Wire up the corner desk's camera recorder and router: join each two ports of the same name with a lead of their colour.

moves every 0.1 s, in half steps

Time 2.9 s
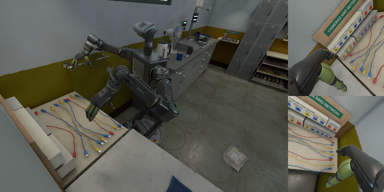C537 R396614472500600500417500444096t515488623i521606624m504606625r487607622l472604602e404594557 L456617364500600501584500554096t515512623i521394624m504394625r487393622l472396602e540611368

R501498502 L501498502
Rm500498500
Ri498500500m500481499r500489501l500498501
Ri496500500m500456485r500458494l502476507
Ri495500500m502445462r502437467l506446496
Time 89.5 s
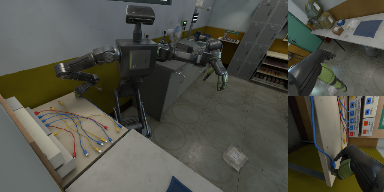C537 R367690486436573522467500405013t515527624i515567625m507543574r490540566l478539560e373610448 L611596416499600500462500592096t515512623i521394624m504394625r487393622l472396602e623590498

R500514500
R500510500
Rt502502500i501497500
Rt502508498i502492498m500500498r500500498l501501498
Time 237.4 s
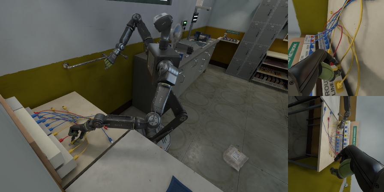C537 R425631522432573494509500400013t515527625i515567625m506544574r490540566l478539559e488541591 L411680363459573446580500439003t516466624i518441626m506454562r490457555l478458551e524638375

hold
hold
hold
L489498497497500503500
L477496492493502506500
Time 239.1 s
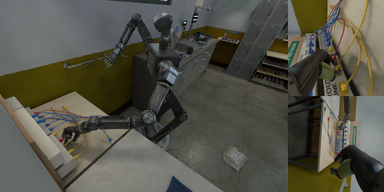C537 R425631522432573494509500400013t515527625i515567625m506544574r490540566l478539559e488541591 L403680359456570443579500439003t517466624i516442626m506454563r490457556l478458551e517637377

Lt503471487i506529485
Lt503468485i506532483
Lt504466483i507534481
L503498495499504502500
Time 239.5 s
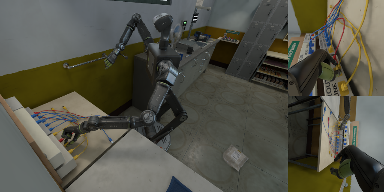C537 R425631522432573494509500400013t515527625i515567625m506544574r490540566l478539559e488541591 L403680359456570443579500439003t517466624i516442626m506454563r490457556l478458551e517637377

L504500491497508503500
L503498487493510498500
L500496485489512491500
L500498485490514488500
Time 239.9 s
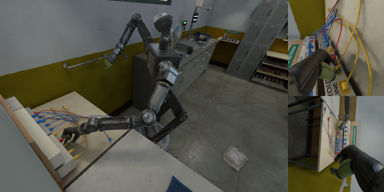C537 R425631522432573494509500400013t515527625i515567625m506544574r490540566l478539559e488541591 L403680357453568444574495433002t518465624i516442626m506454563r490457556l478458551e516634375

L500498484490514488500t502467484i507535480
L496498478488516487500
L495498474486516485500
L494498472489510491500
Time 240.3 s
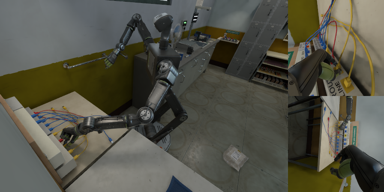C537 R426631522432573494509500400013t515527625i515567625m506544574r490540566l478539559e487541591 L402680356453568444564483425002t520464624i516441626m506454563r490457556l478458551e511630375

L497498476t498469485i507536480
L498500480
L497502482499496502500
L498502484505488509500t499468484
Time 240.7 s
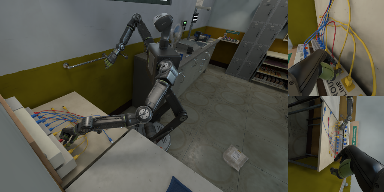C537 R426631522432573494509500400013t515527625i515567625m506544574r490540566l478539559e487541591 L402680356453568444562481424001t521464623i516441626m506454563r490457556l478458551e510630375

L501502487513478515500
L504500491516474520500
L505500495514476521500
L503498495508486512500
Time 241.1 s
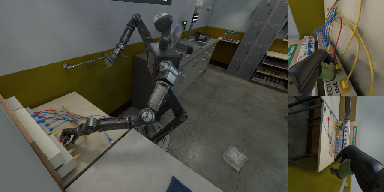C537 R425631522432573494509500400013t515527625i515567625m506544574r490540566l478539559e487541591 L402680356453568444575498434002t517464624i516441626m506454563r490457556l478458551e515634375

L502498493
Lt505467484
hold
Lt504475489i505528487
L501498496t501491497i501510497
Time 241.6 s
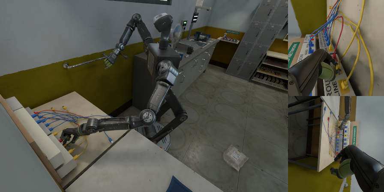C537 R425631522432573494509500400013t515527625i515567625m506544574r490540566l478539559e487541591 L402680356453568444576500435002t517464624i516441626m506454563r490457556l478458551e516634375

L501498498t500501500i500499500
L501498498501498502500t500503500i500497500
L502498501t500504500i500495500
L512490513t499507500i499493499m500502504r500502503l501502502
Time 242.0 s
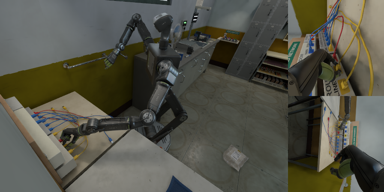C537 R425631522432573494509500400013t515527625i515567625m506544574r490540566l478539559e487541591 L402680356453568444577500436007t517468624i516437626m506454563r490457556l478458551e516635375

L525478528t498505500i499495499m500503505r500501503l501503504
L540468547500496500500i499498499m500501504r500502506l500501503
L552468558500490500500m500500503r500500504l501502503
L556476559500480500500i500501500m500500502r500501502l501502503
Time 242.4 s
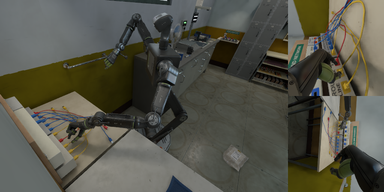C537 R425631522432573494509500400013t515527625i515567625m506544574r490540566l478539559e488541591 L410675365455568443579500438013t515472624i515433625m507457568r490459562l478460555e525638374

L558486552502470499500m500500502r500500502l501501503
L557494548502464499500m500500502
L556498543502462499500m500500502r500500502l500500502
L556500543502462499500m500500502r500500502
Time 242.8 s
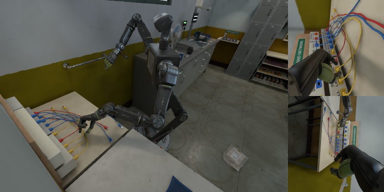C537 R425631522432573494509500400013t515527625i515567625m506544574r490540566l478539559e487541591 L423673376470569434591501459013t515473624i515433625m507457570r490459564l479461558e532649382

L556500543502462499500m500500502l500500501
L554498543502462499500m500500502r500501501l500499501
L554498543502462499500m500500502r500501501
L556500545502462499500m500500502
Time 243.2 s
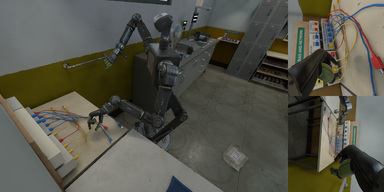C537 R425631522432573494509500400013t515527625i515567625m506544574r490540566l478539559e487541591 L436673385489570430599502487013t515473624i515433625m507457573r490460566l478461559e534657394

L556502545502464499500m499499502
L554502543501464498500
L554500543501464498500
L554500545502464499500
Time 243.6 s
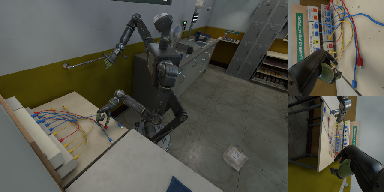C537 R425631522432573494509500400013t515527625i515567625m506544574r490540566l478539559e487541591 L448673394509571430599502515013t515473624i515433625m506456574r490460566l478461560e535663407

L554502543502464499500
L555502541501464498500
L555502541503464497500
L553502539504464499500
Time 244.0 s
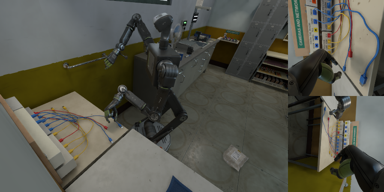C537 R425631522432573494509500400013t515527625i515567625m506544574r490540566l478539559e487541591 L461673403528572437591501541013t515473624i515433625m506456574r490460566l478461560e535666419

L548506537502464499500
L537522527501464498500
L523534514501468498500
L512536505502474499500
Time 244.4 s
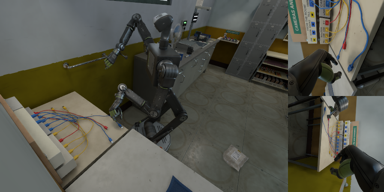C537 R425631522432573494509500400013t515527625i515567625m506544574r490540566l478539559e487541591 L470677410544573447577500564013t515473624i515433625m506456574r490460566l478461560e535667428

L502530499502482499500
L499518498
L501504498500498500500
hold
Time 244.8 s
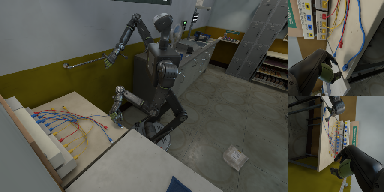C537 R425631522432573494509500400013t515527625i515567625m506544574r490540566l478539559e487541591 L470682410548573452571500570013t515473624i515433625m506456574r490460566l478461560e534667431

hold
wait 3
L501500496
hold
L501498498
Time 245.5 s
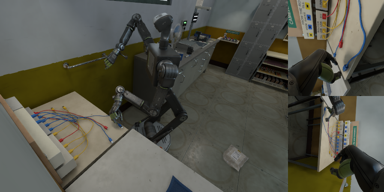C537 R425631522432573494509500400013t515527625i515567625m506544574r490540566l478539559e487541591 L470682410548573451571500570013t515473624i515433625m506456574r490460566l478461560e534667431

hold
hold
L505512495501502502500
L508524492
L509528489500502500500
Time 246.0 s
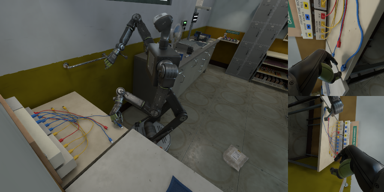C537 R425631522432573494509500400013t515527625i515567625m506544574r490540566l478539559e487541591 L471685409547573451572500569013t515473624i515433625m506456574r490460566l478461560e536668430

L506526490
L505522495
L501518498
L502514499
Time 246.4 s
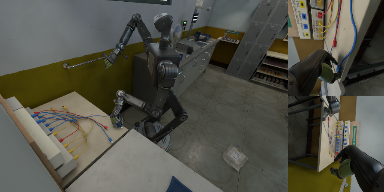C537 R425631522432573494509500400013t515527625i515567625m506544574r490540566l478539559e487541591 L471690408547573451572500569013t515473624i515433625m506456574r490460566l478461560e538668430

L502512499
hold
Lt500497500i501503500m500500499
Lt501492498i502508498m500500497r500499498l500500498
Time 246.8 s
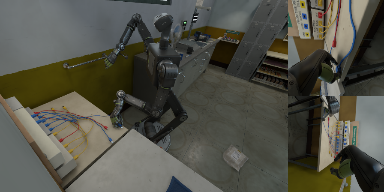C537 R426631522432573494509500400013t515527625i515567625m506544574r490540566l478539559e487541591 L471691408547573450572501569013t515473624i515433625m506456574r490460566l478461560e538668430

Lt501487497i502514497r500500497l501500497
Lt502484496i503516496m500500497
L502502499t503474491i505524491m500500497r500500497l501499497
L502496499t504467486i505526487m500500497r500500497
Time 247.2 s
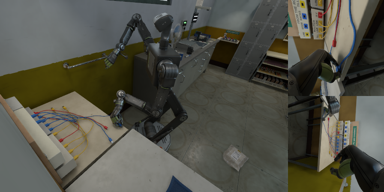C537 R426631522432573494509500400013t515527625i515567625m506544574r490540566l478539559e487541591 L472690408547573450572500569004t515470624i519445622m506456570r490460562l479460556e538668430

L499496498502500499500i503521489m500500497r500500497l500500498
Lt504469487i502523488m500500497r500500497l500500498
Lt504478492i502519492m500500497l500500498
L502496499t504486496i501511496m500500497r500499497l500499498
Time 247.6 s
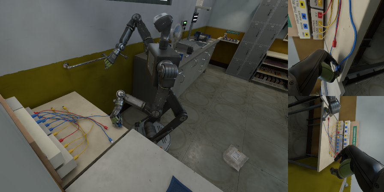C537 R425631522432573494509500400013t515527625i515567625m506544574r490540566l478539559e487541591 L471690408547573451572500569003t513467623i517443623m506456566r491460559l479460553e538668430

L504480499500502500500t504489497i501509497m500500497l500499498
L504462499500508500500
L504456501500520500500m500499498r499499499l500499499
L504456501500530500500t502486496i502512496l500499499
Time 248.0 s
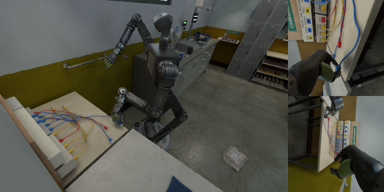C537 R425631522432573494509500400013t515527625i515567625m506544574r490540566l478539559e487541591 L471683408542573446579500561004t516468624i517442624m506456563r490459557l478459551e539668428

L504456501500536500500
L501456498500538500500r500498499e520496459
L487456489500536500500e506494455
L469458480500536500500
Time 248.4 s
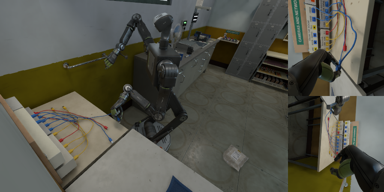C537 R426631522432573494509500400013t515527625i515567625m506544574r490540566l478539559e487541591 L468673407525573437593500537004t516467624i517442624m506455562r490457556l478458551e543667420

L445460468500536500500
L428462458500536500500t501486496i501515494
L420464452500536500500t501482494i502518492
L418464450501536502500t502479493i503521491
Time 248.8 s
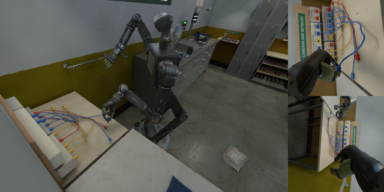C537 R425631522432573494509500400013t515527625i515567625m506544574r490540566l478539559e487541591 L452665397507573432599499510004t515467624i516443624m506455562r490457556l478458551e535664410

L417464448501536502500t503475490i504523489
L417464448500534500500t504472488i503526486
L415464449500534500500t507469486i500528484
L418466450501536502500t509470487
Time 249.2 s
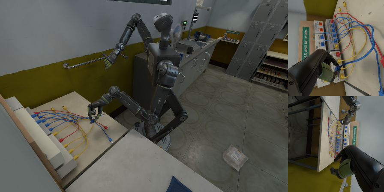C537 R425631522432573494509500400013t515527625i515567625m506544574r490540566l478539559e487541591 L432658386490573433599499484002t511467623i518444624m506455562r490457556l478458551e525657398

L417466448501536502500t510470486
L417464448501534502500t511469486i505527485
L417464448501534502500
L416470447501536502500
